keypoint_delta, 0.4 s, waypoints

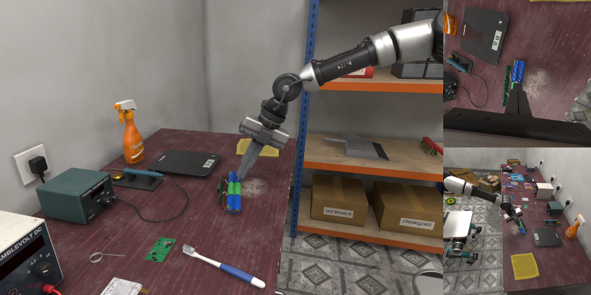R 48 389 724, -42 91 3, 90 42 -6, 0. Camera 440, -1 39 92, 100 3 0

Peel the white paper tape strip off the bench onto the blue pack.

R492514500504502501496498501
